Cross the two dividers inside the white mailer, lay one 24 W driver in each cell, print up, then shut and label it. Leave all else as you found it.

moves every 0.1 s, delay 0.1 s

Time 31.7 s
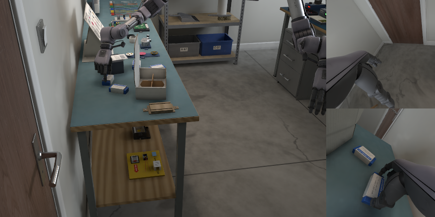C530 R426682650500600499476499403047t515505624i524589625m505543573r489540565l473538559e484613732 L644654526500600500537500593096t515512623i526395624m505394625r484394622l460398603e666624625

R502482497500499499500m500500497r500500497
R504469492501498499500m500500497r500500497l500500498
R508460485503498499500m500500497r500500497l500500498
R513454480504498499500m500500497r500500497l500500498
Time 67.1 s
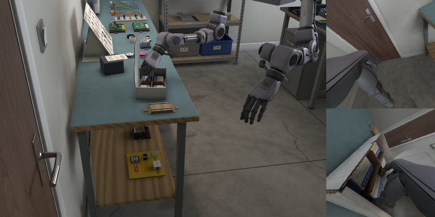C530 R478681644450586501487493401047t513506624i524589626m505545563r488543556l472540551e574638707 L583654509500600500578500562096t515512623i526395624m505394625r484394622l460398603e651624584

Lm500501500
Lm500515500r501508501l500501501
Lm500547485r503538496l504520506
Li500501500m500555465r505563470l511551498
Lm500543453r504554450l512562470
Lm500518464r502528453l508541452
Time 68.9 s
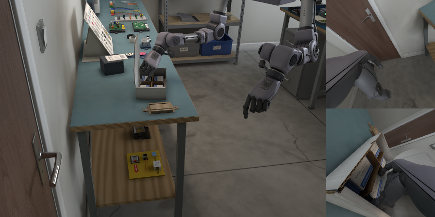C530 R478681644449586501487493401049t514503625i525591626m505544574r489540566l473538559e573638707 L582654509500600500578500562042t515493624i524417626m505456574r489460567l473462559e651624584

hold
Lt500501500
Lt500494500i499508499m500500499r500500499l500500499
Rt501496499 Lt500501500i500501500m500501500l500500501
Lt500499500i500501500l500500501
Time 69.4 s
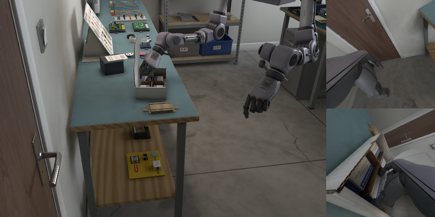C530 R478681644449586501487493401050t515502625i525591626m505544574r489540566l473538559e573638707 L582654509500600500578500562033t515488624i523423625m505456574r489460566l473462559e651624584

R500497501 Lt500501500i501496500l500500501
R500488501 Lt500499500i500497500
R500479501 Lm500499500
R500472500
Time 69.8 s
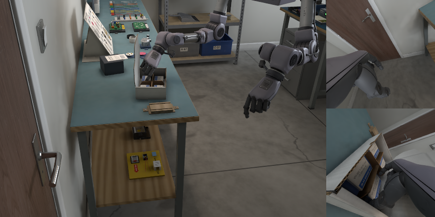C530 R478678644450586501487493401051t516501624i525591626m505544574r489540566l473538559e573638707 L583654509500600500578500562035t515488624i523420625m505457574r489460566l473462560e651624584

R503468503499498498500
R508465509497493497500t499502500
R512468515496489496500
R515473519496486495500t499503501
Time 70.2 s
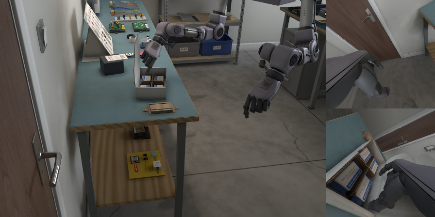C530 R480664646452587496493491401053t516499624i525591626m505544574r489540566l473538559e571638713 L583654508500600500578500562035t515488624i524419625m505456574r489460566l473462560e651624584

R515475520496484493500
R514475520495483493500t500501500
R512473520495483493500
R511472520496483492500
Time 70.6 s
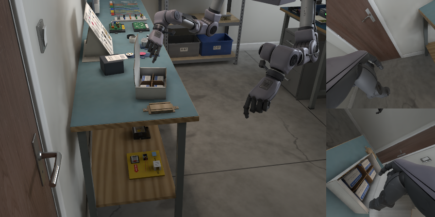C530 R487654653461590481513485402051t515502625i525591626m505544574r489540566l473538559e562635732 L582654509500600500578500562035t515488624i524419625m505456574r489460566l473462560e651624584

R513471520497483491500
R514473519498483492500
R514477516498485493500
R511479514498487494500
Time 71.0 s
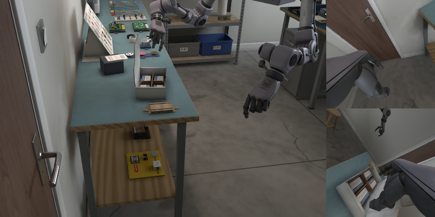C530 R493643661476592470534479408051t515502624i525591626m505544574r489540566l473538559e550625750 L582654509500600500578500562035t515488624i524419625m505456574r489460566l473462560e651624584

R507485510498491495500
R503493505
hold
hold
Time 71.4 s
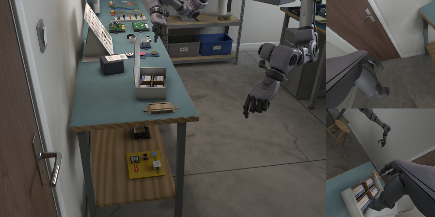C530 R496638664484593466542475413051t515502624i525591626m505544574r489540566l473538559e545620756 L582654509500600500578500562035t515488624i524419625m505456574r489460566l473462560e651624584

hold
B502501497
B507504489
B514509476
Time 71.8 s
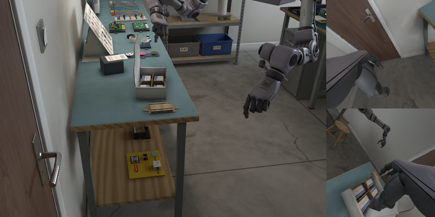C530 R496638664484593466541475412051t515502624i525591626m505544574r489540566l473538559e546620756 L582654509500600500579500562035t515488624i524419625m505456574r489460566l473462560e650624583

B523515463
B530519451
B537523440
B542525432
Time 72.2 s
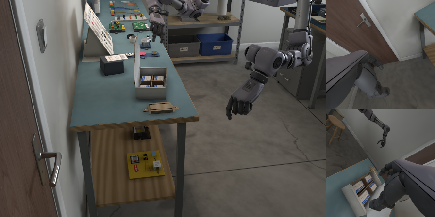C530 R491638669480593468531475408051t515502624i525591626m505544574r489540566l473538559e551620754 L558654504500600500585500553035t515488624i524419625m505456574r489460566l473462560e632624569

B547527425
B549528421
B551530417
B550529420
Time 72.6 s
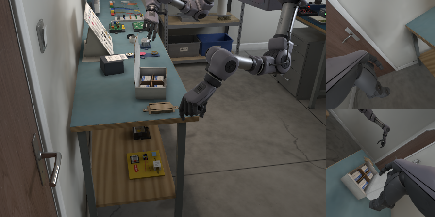C530 R481638679474593473511475404051t515502624i525591626m505544574r489540566l473538559e559619750 L512654504500600500594500533035t515488624i524419625m505456574r489460566l473462560e597624551

B549529421
B546527426
B542524432
B537522440
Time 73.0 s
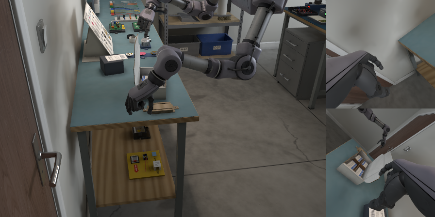C530 R475638691469593479489475404051t515502624i525591626m505544574r489540566l473538559e566619743 L467654514500600500599500512035t515488624i524419625m505456574r489460566l473462560e561624542

B529518452
B521514464
B514509476
B507504489
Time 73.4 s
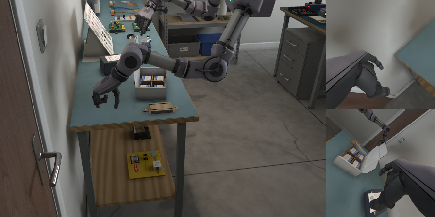C530 R472638699466593484477475406051t515502624i525591626m505544574r489540566l473538559e569620739 L441654524500600500600500499035t515488624i524419625m505456574r489460566l473462560e541624540

hold
hold
hold
hold
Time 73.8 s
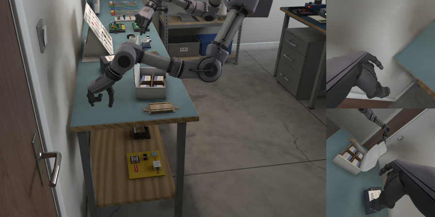C530 R472638700466593484476475406051t515502624i525591626m505544574r489540566l473538559e569620739 L440654525500600500600500498035t515488624i524419625m505456574r489460566l473462560e541624540

hold
hold
R499500495498496501500t500503500i500499500 L503498508501507502500
R498500489496492502500t500506500i500495500 L505495517502515505500
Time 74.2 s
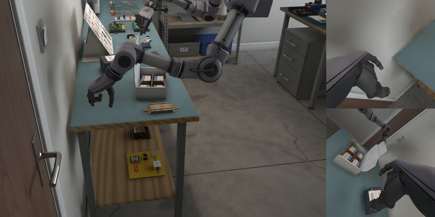C530 R472638700466593484476475406051t515502624i525591626m505544574r489540566l473538559e569620739 L440654526500600500600500497035t515488624i524419625m505456574r489460566l473462560e541625539

R497500484494488503500t500506500i499492500 L508493524503521507500
R497500482493486504500t500506500i500495500 L509492527504525508500
R497499481492485504500t500505500i500495500 L510492529504526508500
R497499480491484504500t500501500i500499500 L510491530504527509500
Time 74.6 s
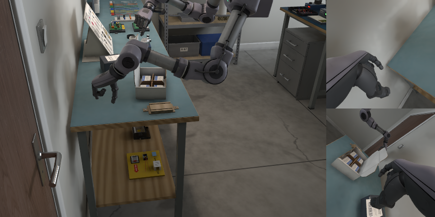C530 R471638693466589470494466406041t515509624i524584626m505544574r489540566l473538559e563622734 L443651536491599505594510467035t515488624i524419625m505456574r489460566l473462560e547625535

R497499481491484505500t500505500i500494500m500500499r500500499 L511491531505527510500
R497498481491485505500t499500500i500499500m500499500r500499500 L511491530505527510500
R497499481491485505500t500500501i500499500r500500501 L512492530505527510500
R496501481492485505500t500506500i499493499m500500499r500500499l500500499 L512492530505526511500
